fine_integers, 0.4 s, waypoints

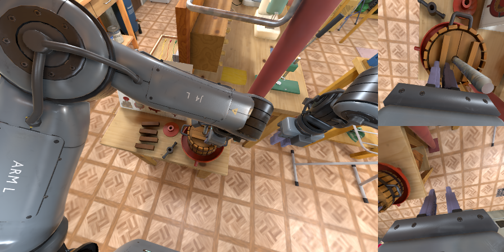R 458 -268 204, 0 0 -100, -1 -100 0, 26. L 425 -20 153, 2 19 -98, 100 -7 1, 12. Base. Camera 222 15 644, 45 11 -89, 24 -97 0
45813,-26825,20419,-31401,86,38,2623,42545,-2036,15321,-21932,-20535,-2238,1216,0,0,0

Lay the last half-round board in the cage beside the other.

45807,-26825,20423,-31400,87,40,2623,42544,-2043,15326,-21935,-20538,-2241,2216,2,8,2
